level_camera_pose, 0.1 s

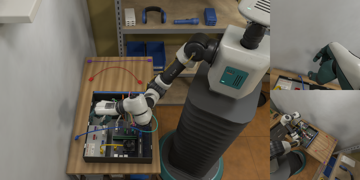R -173 901 487, -44 89 -9, -89 -42 18, 17, tips 15 24 124, 15 69 125, 6 43 74, -10 40 66, -22 39 59. Base. Camera 1215, 0 81 59, 100 0 0
R457725372456589491411458518017t500500500i500500500m500500500r500500500l500500500 B500500500

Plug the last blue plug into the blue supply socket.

R452730370461592495408461497017r500500499
